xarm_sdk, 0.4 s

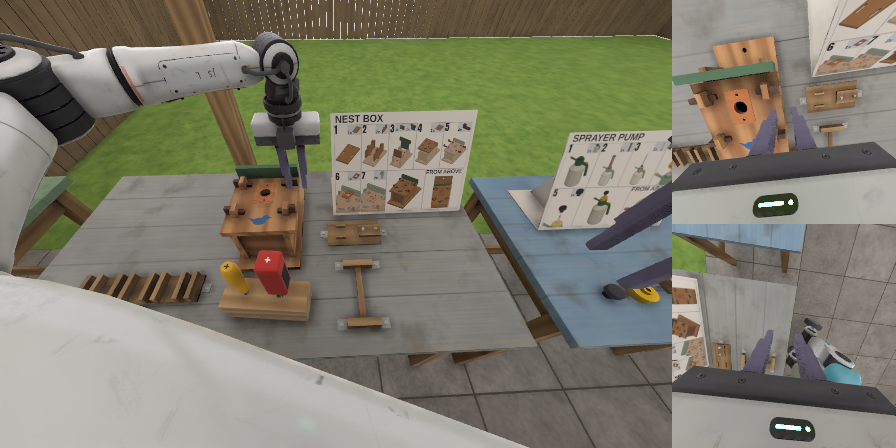R 369 -264 327, 0 0 -100, -95 -32 0, 40. L 526 243 186, 0 0 -100, 35 -94 0, 26. Base. Head 17 52. Camera 142 22 563, 59 18 -78, 29 -96 0
right.set_servo_cartesian([368.7, -264.1, 326.7, 179.9, 0.2, -71.5])
right.set_gripper_position(268)
left.set_servo_cartesian([526.0, 243.3, 185.7, -179.9, 0.1, 20.3])
left.set_gripper_position(171)
base.move(0.0, 0.0, 0.0)
head.move(17.1, 51.7)

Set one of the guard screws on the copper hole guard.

right.set_servo_cartesian([368.7, -263.9, 327.2, 179.9, 0.3, -71.6])
left.set_servo_cartesian([541.6, 155.4, 145.2, -180.1, 0.0, 19.9])
head.move(17.0, 51.7)
